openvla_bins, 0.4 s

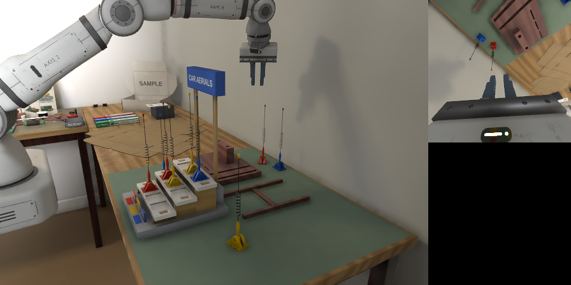R 141 -199 970, 6 79 62, -99 -5 16, 17. Base. Camera 431, -1 -95 -33

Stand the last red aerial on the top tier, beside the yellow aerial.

150 156 161 134 137 130 39 128 128 128
